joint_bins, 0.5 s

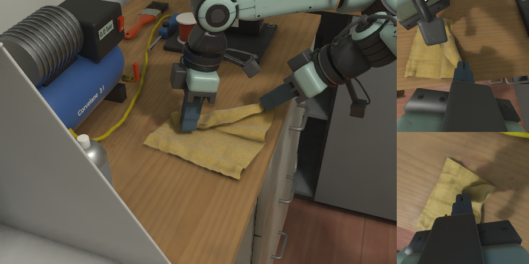R joints 13 39 38 58 -43 73 -1, 521 -189 26, 20 10 -98, 32 -95 -3, 2. L joints -63 40 -9 92 -70 39 69, 373 -229 58, 68 -21 -70, -45 -88 -17, 2. Torso joints 237. Camera 404 461 541, 12 -77 -63, -99 -13 -2

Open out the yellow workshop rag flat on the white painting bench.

148 111 128 125 147 114 154 5 128 128 128 128 128 128 128 10 128
